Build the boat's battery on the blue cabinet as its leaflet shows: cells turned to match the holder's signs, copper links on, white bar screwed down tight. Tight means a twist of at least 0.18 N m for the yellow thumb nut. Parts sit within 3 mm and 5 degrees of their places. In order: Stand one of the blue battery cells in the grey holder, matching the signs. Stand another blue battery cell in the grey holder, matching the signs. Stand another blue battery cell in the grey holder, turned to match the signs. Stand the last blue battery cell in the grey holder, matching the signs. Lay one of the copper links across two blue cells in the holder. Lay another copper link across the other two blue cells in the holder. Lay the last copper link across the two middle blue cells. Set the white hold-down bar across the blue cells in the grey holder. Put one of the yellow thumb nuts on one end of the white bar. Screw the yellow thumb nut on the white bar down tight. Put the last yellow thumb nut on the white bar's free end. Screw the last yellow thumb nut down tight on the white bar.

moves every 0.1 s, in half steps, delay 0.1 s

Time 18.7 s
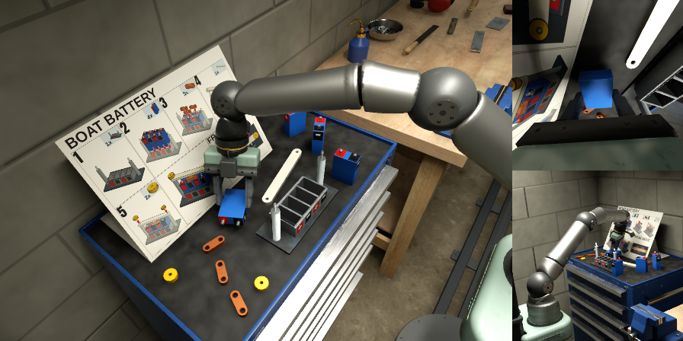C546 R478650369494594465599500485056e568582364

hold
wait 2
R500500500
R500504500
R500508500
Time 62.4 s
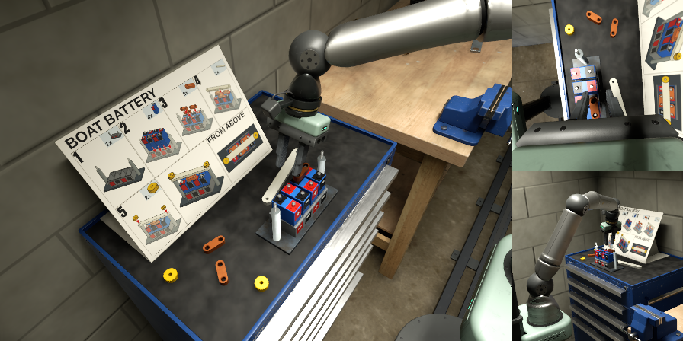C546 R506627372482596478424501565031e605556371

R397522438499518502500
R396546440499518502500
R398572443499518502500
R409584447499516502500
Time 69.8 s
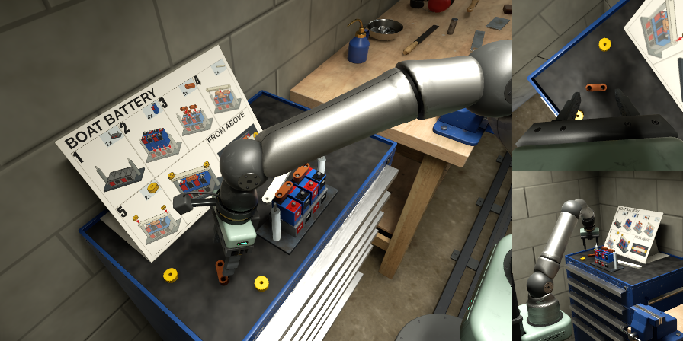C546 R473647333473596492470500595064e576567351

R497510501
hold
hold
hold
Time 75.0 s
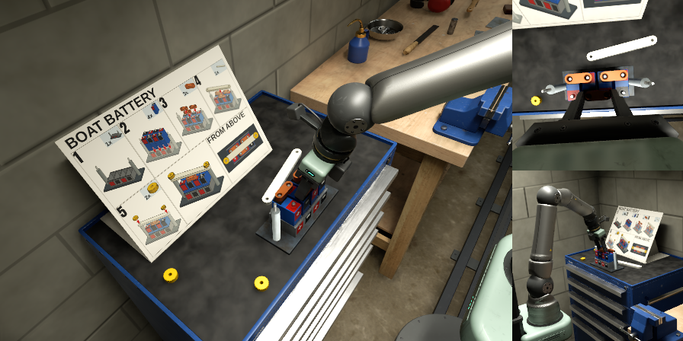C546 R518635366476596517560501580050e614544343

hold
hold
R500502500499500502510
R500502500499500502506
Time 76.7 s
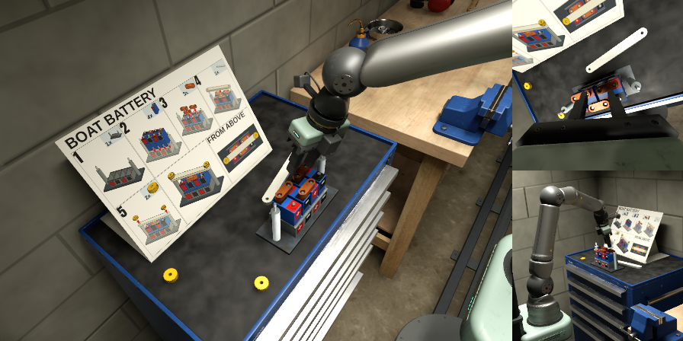C546 R514628375471596504583523550037e613545347

R483502545462558494500
R486510544463558491500
R485524546465556485500
R485550546469552480500
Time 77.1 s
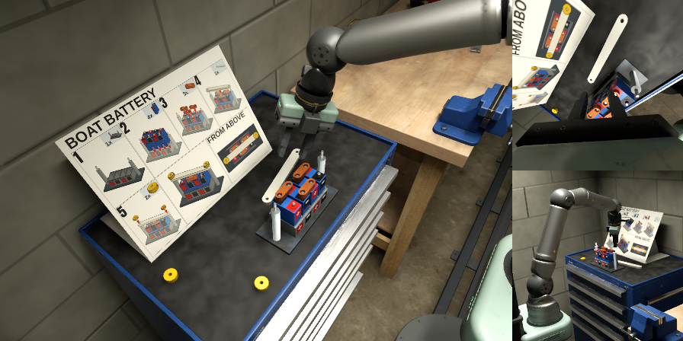C546 R510629385473596488596527501037e605549355

R488572545472550477500
R490580539479542477500
R493574531485532482500
R496552518492520488500
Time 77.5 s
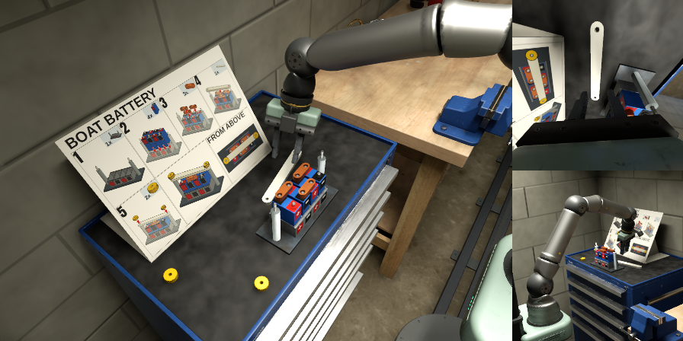C546 R507645396484596476591505459037e590562367

R497528507
R499512502
hold
R502500501500500500500
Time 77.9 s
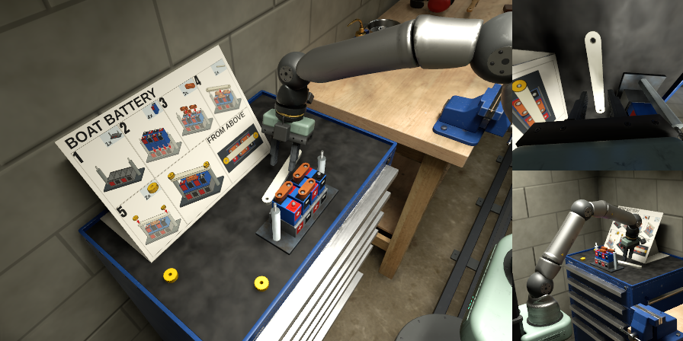C546 R506650397486596474588500453037e588564369

hold
R500500500
R501504498
R499512497
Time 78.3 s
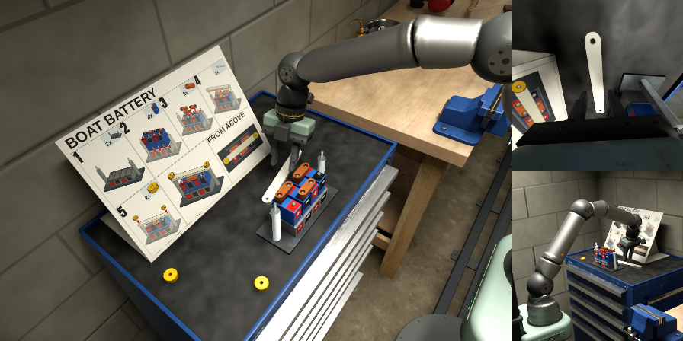C546 R507650397486596474588500453037e588564369

R499526497
R500534500
R500530500
R500518500
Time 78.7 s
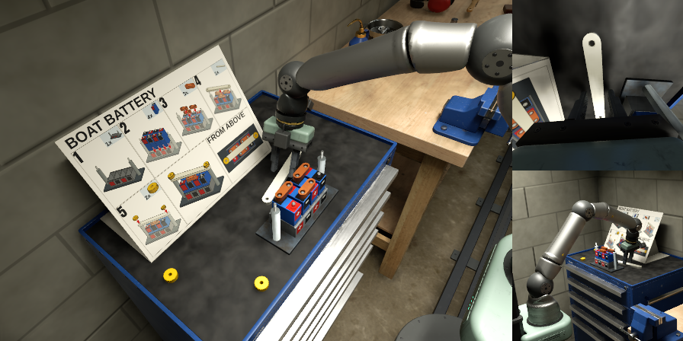C546 R507656397486596474588500453037e587565370

R500508500
hold
hold
R500498500500502500463
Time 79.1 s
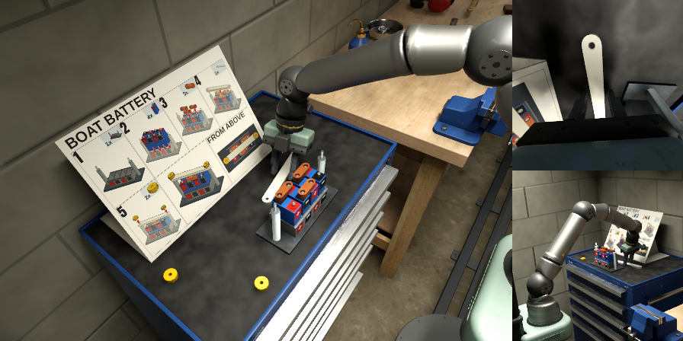C546 R507658397486596474588500453037e586566370

hold
hold
R500500500
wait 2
R500492500
R500482500
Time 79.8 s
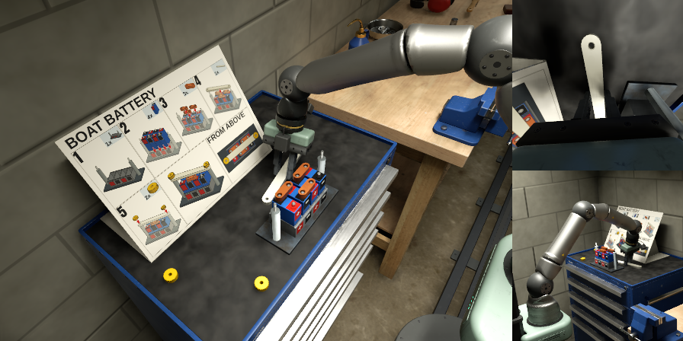C546 R507658397486596474588500453023e587566370

R500460500
R500436500
R501420496
R503416486
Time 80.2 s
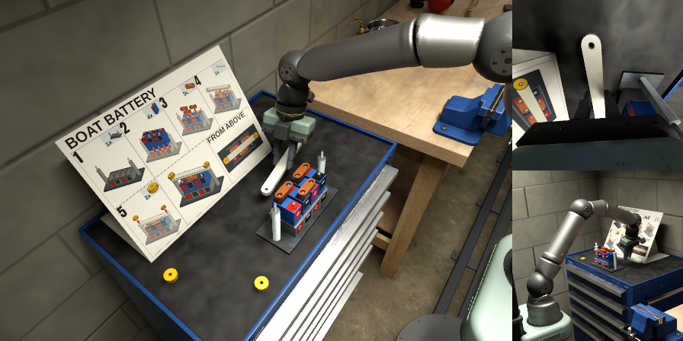C546 R507647397486596474588500452023e588563368

R509414463500506500500
R516416440500510500500
R522430418500514500500
R522450408500516500500
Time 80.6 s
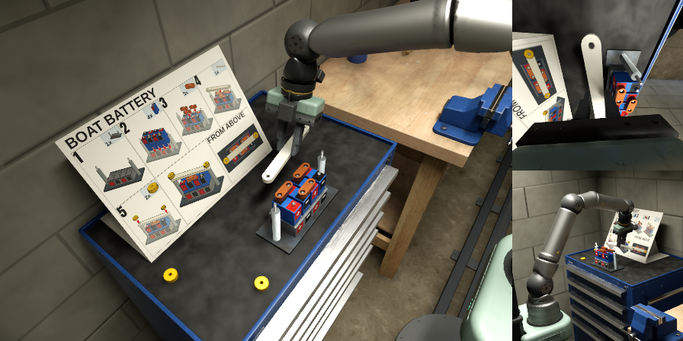C546 R509628387484596475585501448023e595556361

R522476412500514500500
R518498430498510499500
R510508457499506497500
R505508481
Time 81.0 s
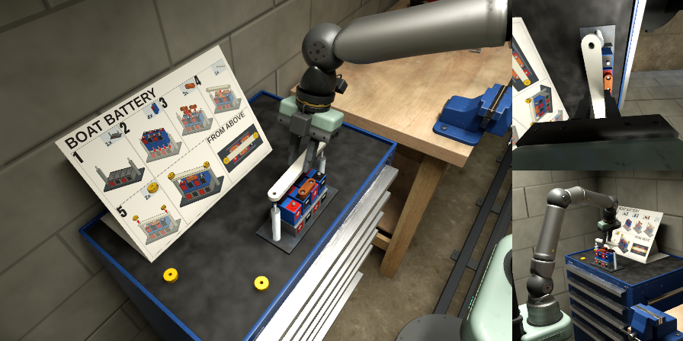C546 R514625369482596477580500440023e606548349

R501504496500502500500
hold
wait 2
R500502500
R498506499499500502500
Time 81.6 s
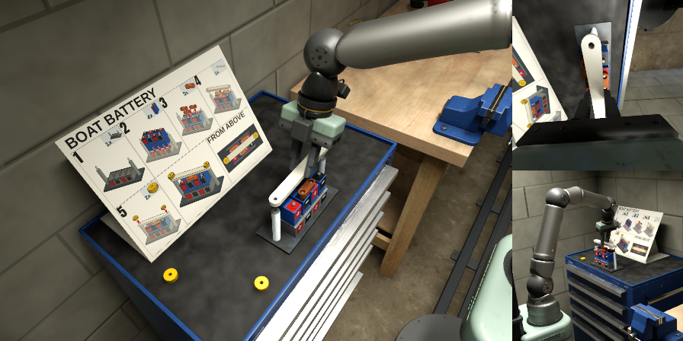C546 R514625369482596477579500439023e606548349

R498508499
R500510500
R499510502
R499510502
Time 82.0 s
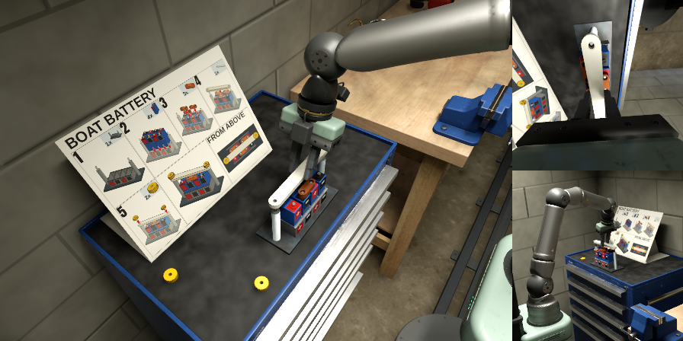C546 R514627368481595477579501439023e606548349

R500510500
R500512500
R500512500
R500510500
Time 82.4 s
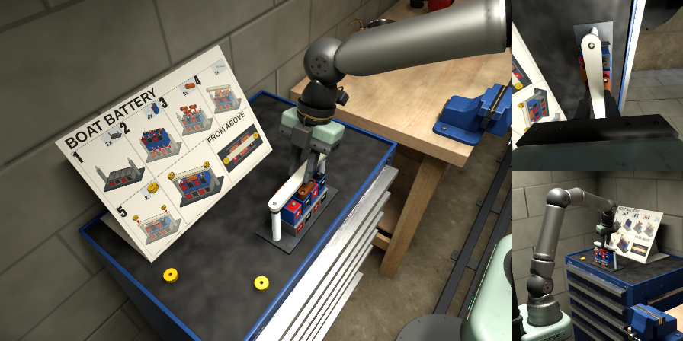C546 R514630369481595477579501439023e605548349

R502510501
R500510500
R500506500
hold
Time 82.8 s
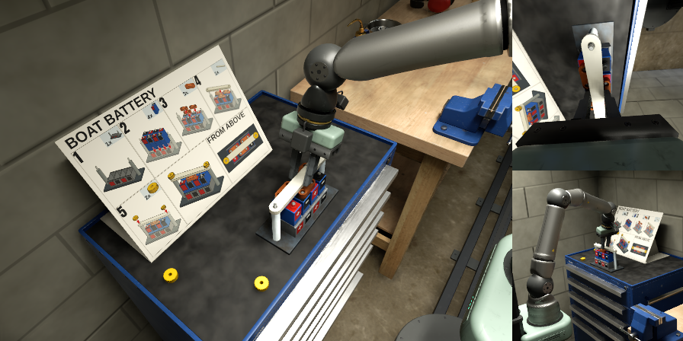C546 R514632369481595477579501439023e605548349

hold
R500500500500502500510
R500500500500502500508
hold
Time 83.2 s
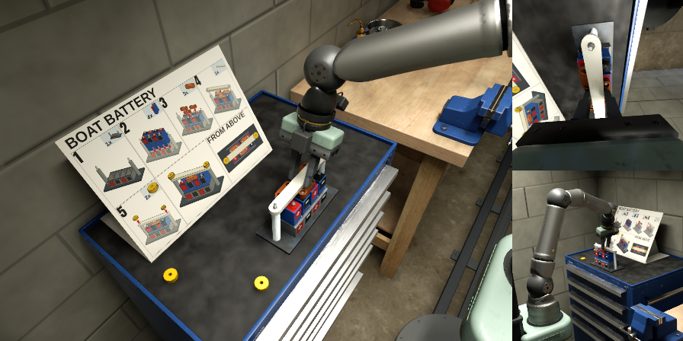C546 R514632369481595477579501438032e605548349

hold
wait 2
R500492500
R496482499500496500500
R484470492503486503500
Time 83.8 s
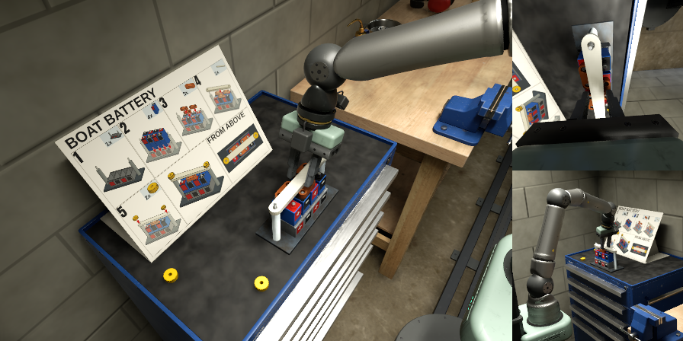C546 R514631369481595477579501438031e605548349

R466464481507474509500
R443472468513458516500
R424486457519442522508e469516508
R413496453523432524500
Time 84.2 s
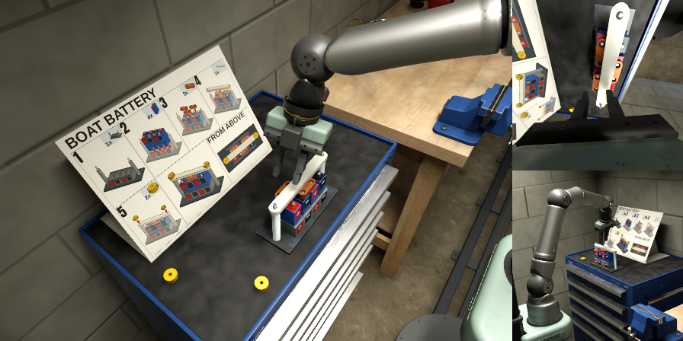C546 R502624362477595480593515468039e601550350

R412498455526430522500
R412500450530428522500
R412500450533426521500
R413502453535424520500
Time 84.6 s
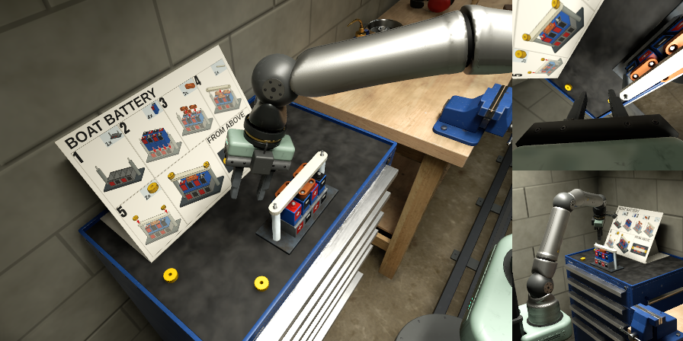C546 R485624352472595485593531519039e592555350

R412508455537424516500
R413526453538424512500
R413548453539426510500
R412568455540430508500
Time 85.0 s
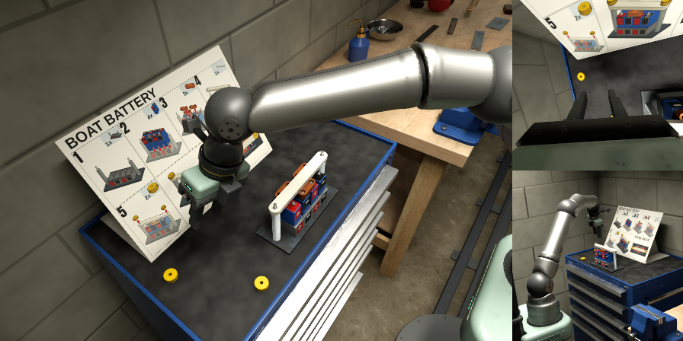C546 R466628342468594494561526575039e577565347

R416576456538436506500
R430578463531448503500
R450570473523462500500
R471546485515480501500
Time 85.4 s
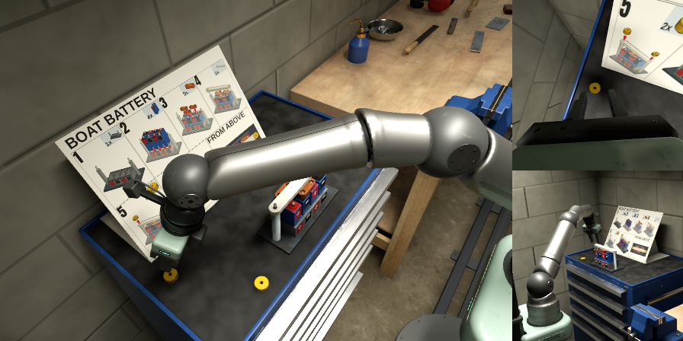C546 R449645333465594503521504598039e561583340

R489524496506494502500
R499508502
R499504502500500500500
hold
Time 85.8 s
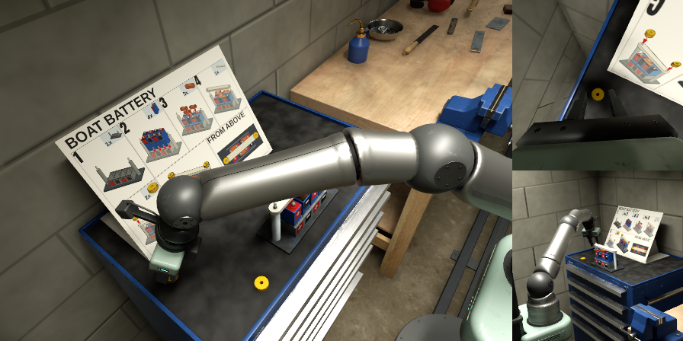C546 R447650331464593505515500599039e557588338

hold
R503504499
R503512499
R500526500
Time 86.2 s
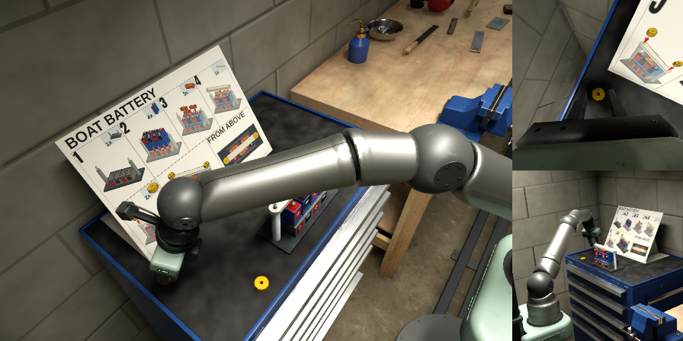C546 R447650331464593505515500599039e557588338

R500536500
R500530500
R500516500
R500506500
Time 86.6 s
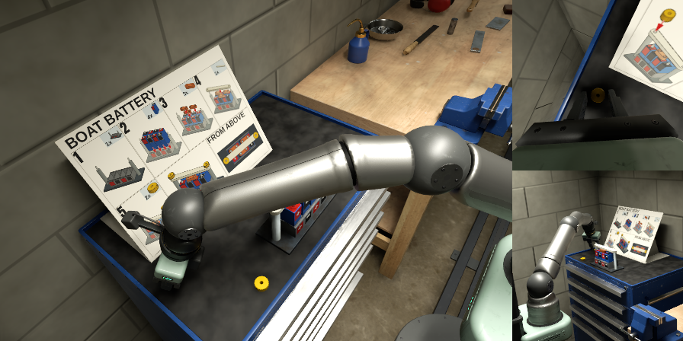C546 R447657331465593505515500599039e557589338

hold
hold
R500500500498500499461
hold
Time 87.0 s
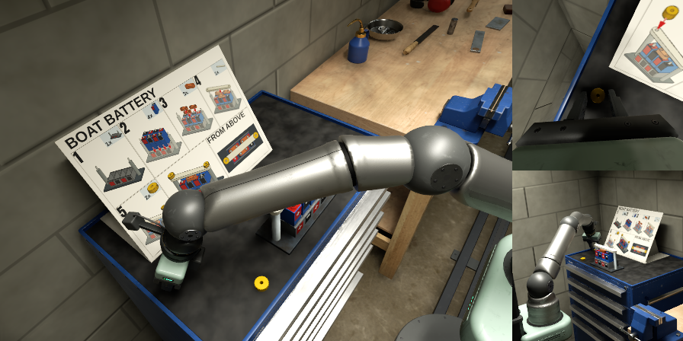C546 R447657331465593505515500599026e557589338

hold
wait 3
R500492500
R500480500
R504456501
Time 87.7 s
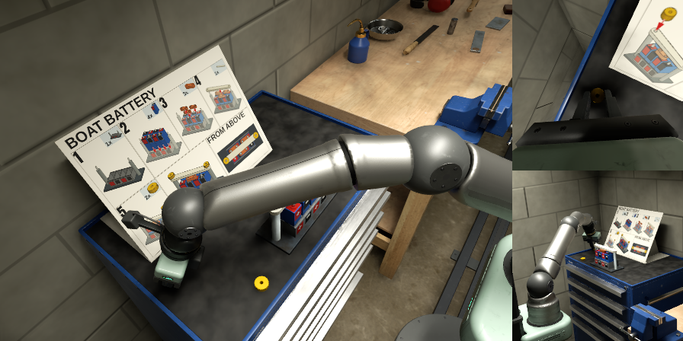C546 R447656331465593505515501599026e557589338

R511432504500498500500
R534418513500490500500
R560412522501482498500
R584412531499478497500
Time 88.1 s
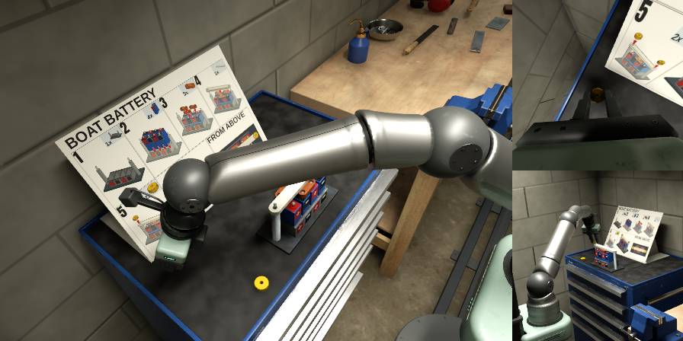C546 R452641333464593503510501600026e561582340

R596420534499474497500
R602442536501472498500
R602466536501472498500
R600486535499470497500
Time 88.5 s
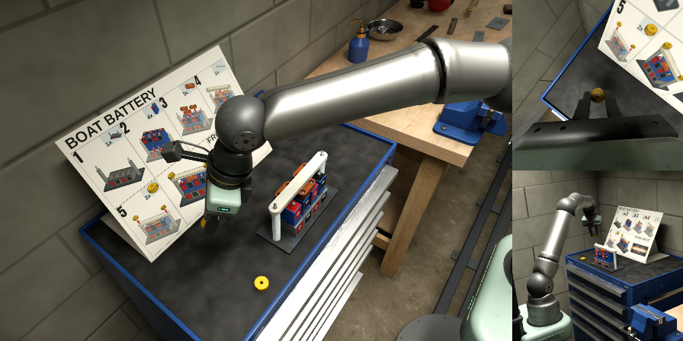C546 R476625342465594496488500599026e586559350

R600498535498472499500e589454531
R594502535500474500500
R584502531500476500500
R557502519500484500500
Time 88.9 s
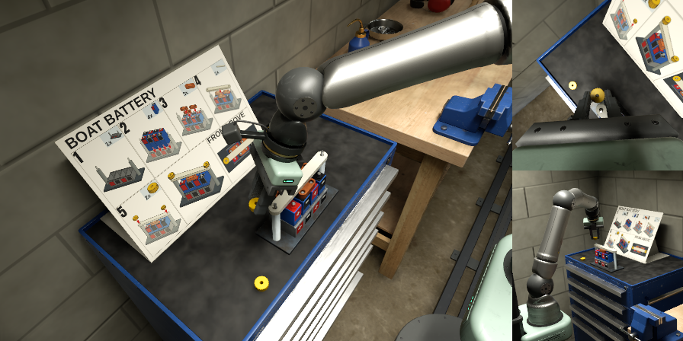C546 R494624349466593489470500595026e601551354

R530500511500492500500
R511500504500496500500
hold
hold
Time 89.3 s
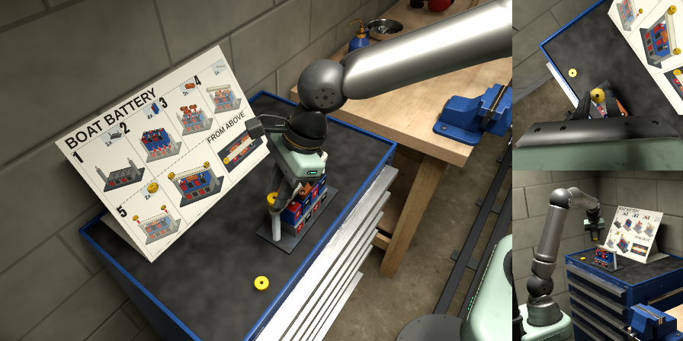C546 R501624351466593487464500593026e608548354

hold
R499502502
R499502504499500502500
R499504504
R499508502
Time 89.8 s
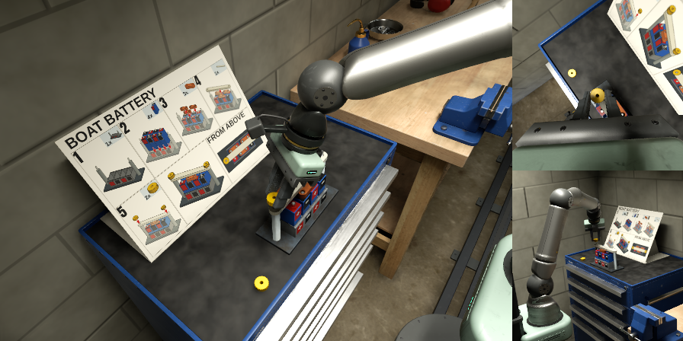C546 R500625351466593487464500593026e608548354

R500510500
R500512500
R502512501
R499512502
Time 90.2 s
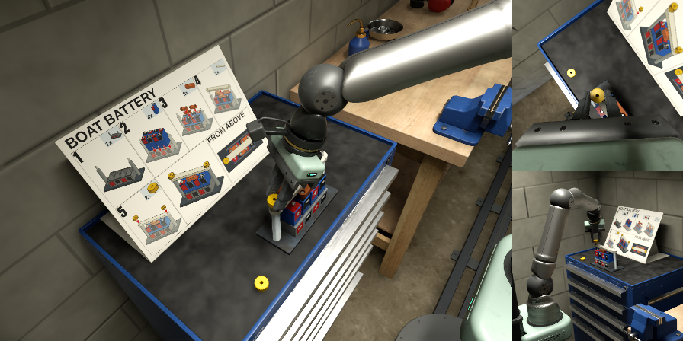C546 R500627352466593486464500593026e608548355

R499506502
hold
hold
R497502501502500501510
R497502501500500500509
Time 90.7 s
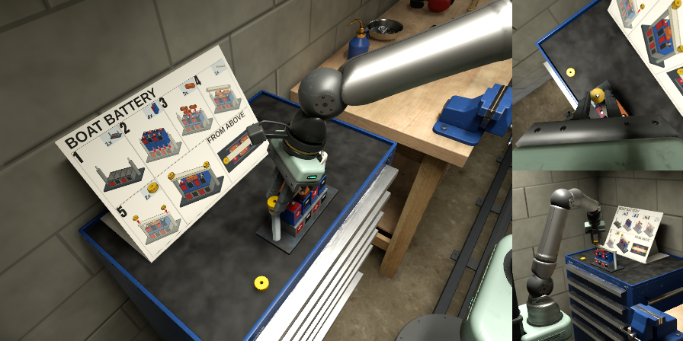C546 R500628351466593486464500593026e608549355

hold
hold
R501498498502498501500
R500500500503492499500
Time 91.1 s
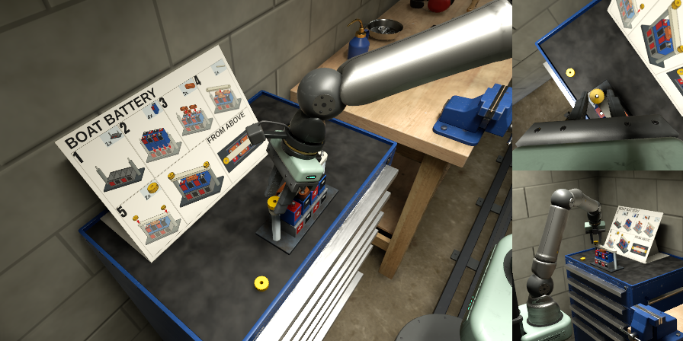C546 R500628352466593486464500593035e607549355

R500500500501478496500
R500502500503452493500
R500502500508428490500
R500502500511414489500
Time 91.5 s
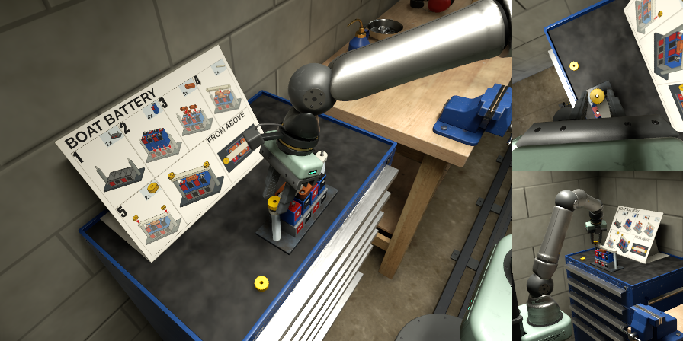C546 R500628352474595481440500580035e605551359

R500502500512410490500
R500502500515408493500
R500502500517410496500
R500502500516408497500
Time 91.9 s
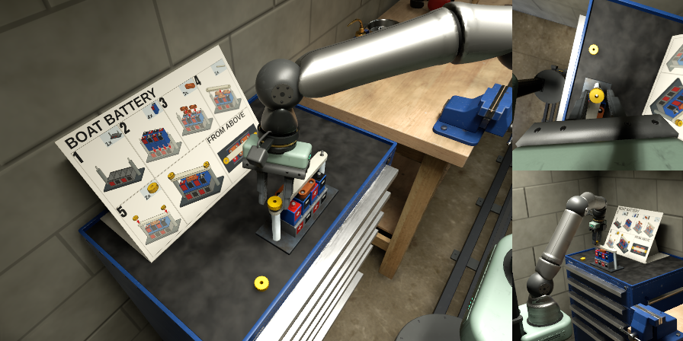C546 R500628352495598480403499523035e594559367

R500504500516408502500
R501502498516408504500
R501502498515412506500
R500502500514416507500
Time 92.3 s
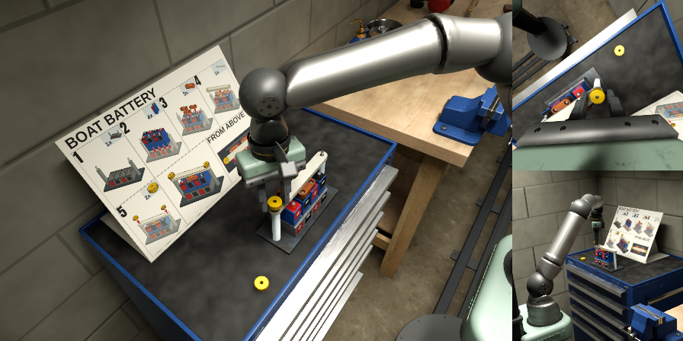C546 R500629352503600494415499447035e588564368

R500500500512428509500e507500511
R500500500506452507500
R499502502501476503500
R500500500499490502500
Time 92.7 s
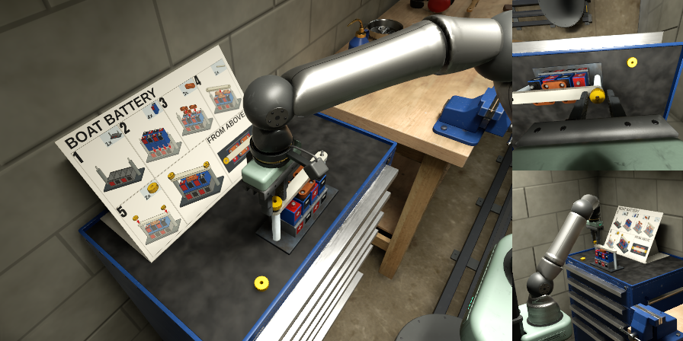C546 R500629352500600500441500419035e589564369

R500500500
hold
hold
R500500500500502500465
hold
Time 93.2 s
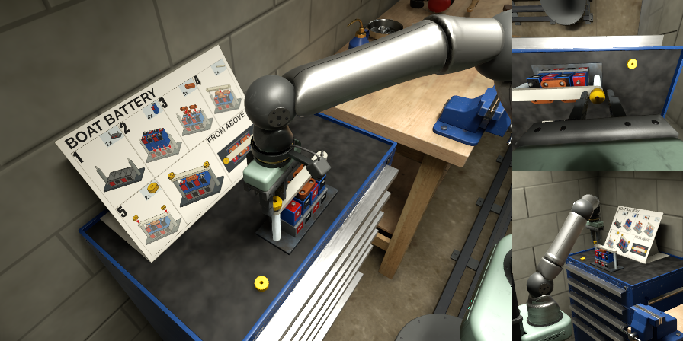C546 R500629352499600500443499418035e589564370

hold
hold
R500500500500514500500
R500500500500558500500
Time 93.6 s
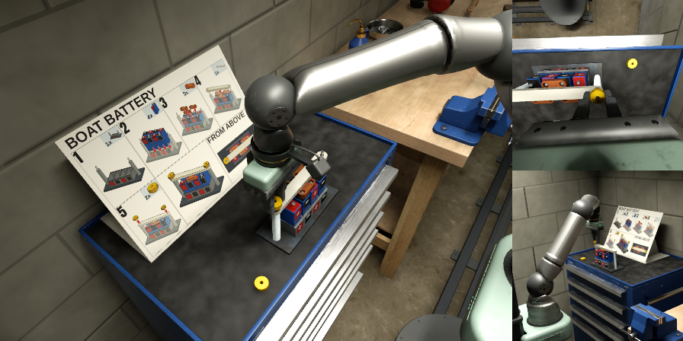C546 R500629352499600500441499419026e589564370

R500500500500600500500
R501500498500614500500
R501500498500616500500
R501500498498616499500
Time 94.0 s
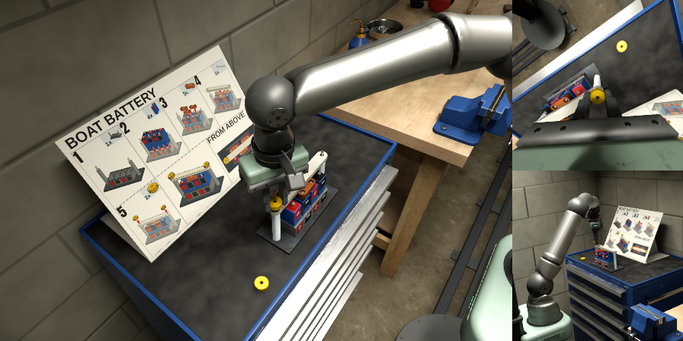C546 R501629352499600500405499469026e590561365

R499500497498616499500
R499500497500618500500
R499500497500618500500
R499500497499618502500
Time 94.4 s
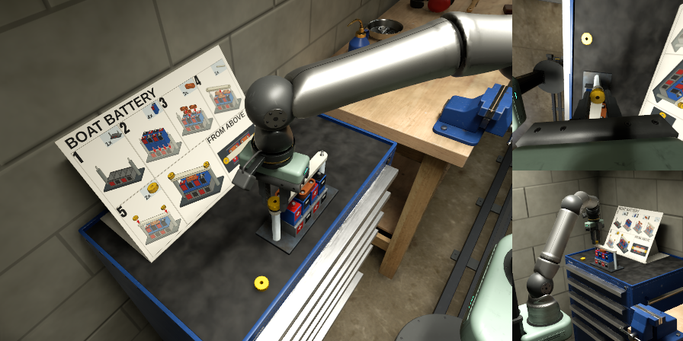C546 R501629352500600500416500555026e590558358

R497500497499616502500
R497500497498616499500
R496500499499618502500e497498484
R496500499499618502500
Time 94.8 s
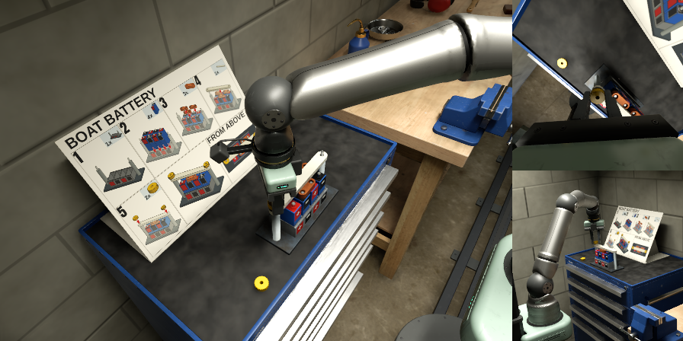C546 R501629352500600500491500600026e590556352

R496500499499616502500
R496500499499616502500
R496500499499618502500
R496500500499618502500
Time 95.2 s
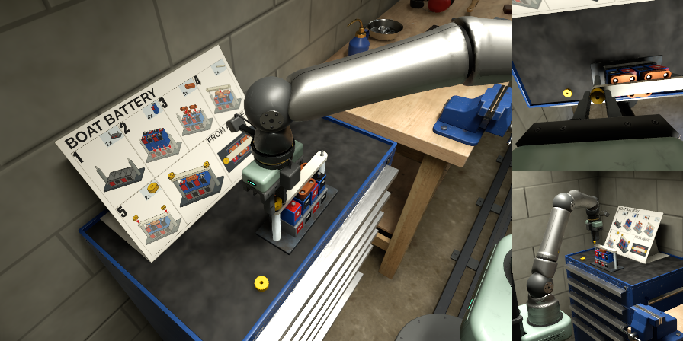C546 R501629351500600500572499569026e590556348

R496500500499616502500
R496500500499616502500
R497502501499618502500
R497502501499618502500
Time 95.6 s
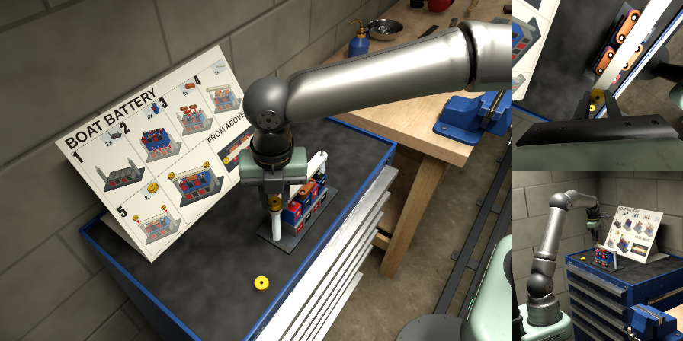C546 R501629351501600500599499487026e589555343

R497502501501618503500
R497502501501616503500
R499500502500602500510
R499500502500558500500
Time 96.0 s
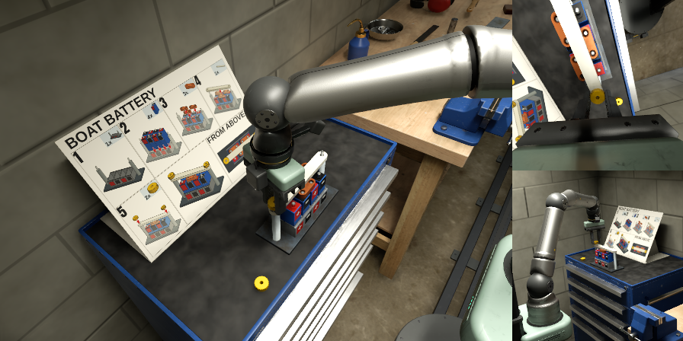C546 R500629351500600500543500410026e588555338

hold
R500500500
R498500499502484501500
R501500498502440501500
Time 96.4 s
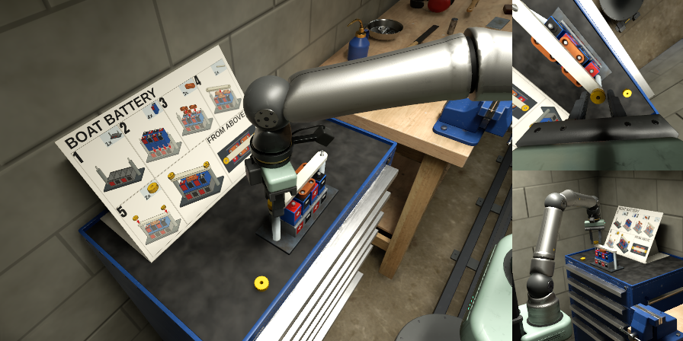C546 R500629352500600500530500404036e588555337

R501500498500402500500
R500500500500386500500
R500500500500384500500
R502500501500382500500e503500527
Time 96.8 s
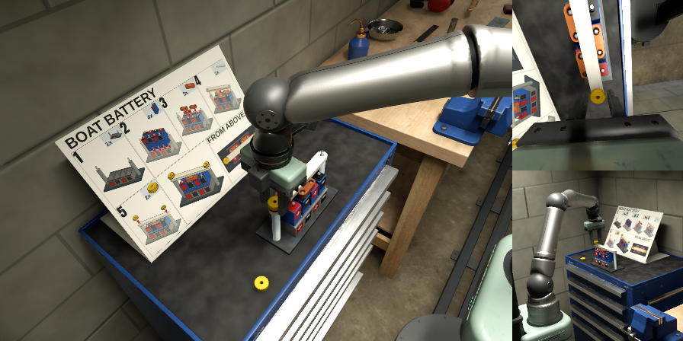C546 R500630351500600500580500440036e589555340

R500500500500382500500
R500500500500384500500
R501500498503384499500
R502502501503384499500
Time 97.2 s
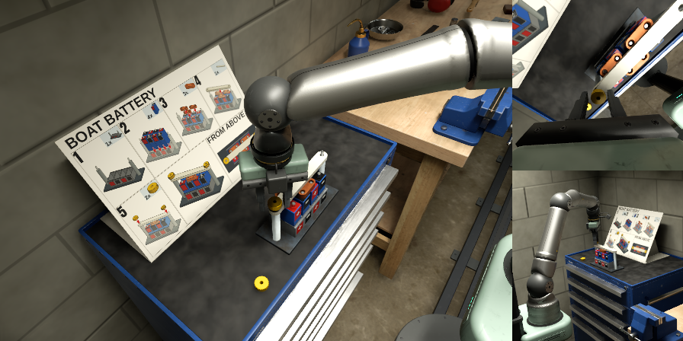C546 R500629351499600500597501525036e590555345

R500502500500384500500
R500500500500382500500
R502500501500384500500
R500500500501384498500
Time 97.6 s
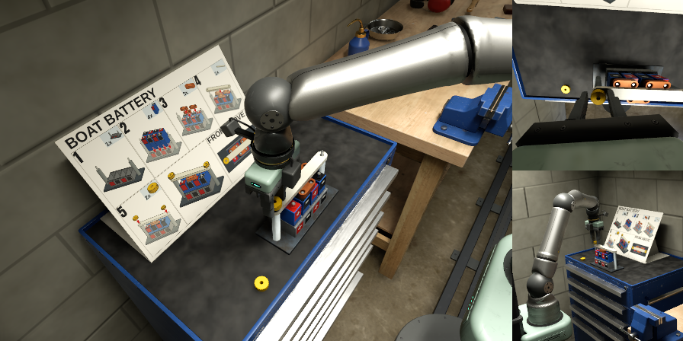C546 R500630351499600500541500591036e590556349

R499500502501382498500e500508530
R500500500500384500500
R501500503500384500500
R500500500502384501500
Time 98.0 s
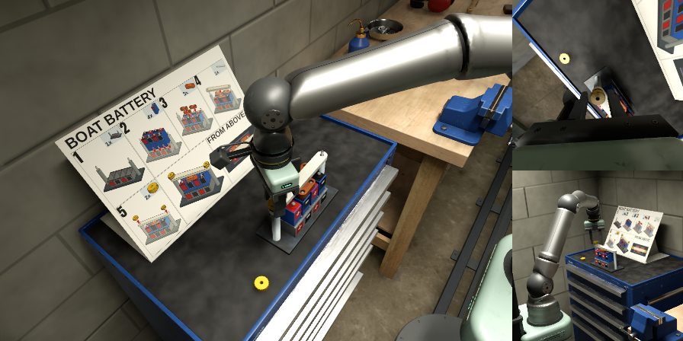C546 R501630352500600500455500589036e590557355

R500500500500382500500
R500500500500382500500
R499500502500384500500
R500500500502384501500e496516533
